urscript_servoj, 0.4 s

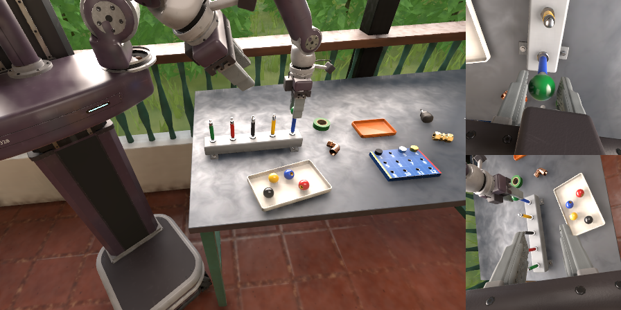R joints -53 28 18 82 51 27 142, 343 309 381, 5 63 -77, 77 -52 -38, 41. L joints 62 51 23 74 0 31 168, 275 598 137, 1 0 -100, -77 64 0, 39. Torso joints 823. Camera 682 6 588, -58 45 -68, 65 76 -4
servoj([-0.9166, 0.4808, 0.3136, 1.4368, 0.8886, 0.4633, 2.4810]) # right
rq_move(143) # right
servoj([1.0881, 0.8978, 0.4016, 1.2899, 0.0081, 0.5451, 2.9235]) # left
rq_move(149) # left
set_torso([0.823])

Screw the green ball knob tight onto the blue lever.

servoj([1.0882, 0.9025, 0.3996, 1.2844, 0.0069, 0.5501, 2.8074]) # left
rq_move(176) # left
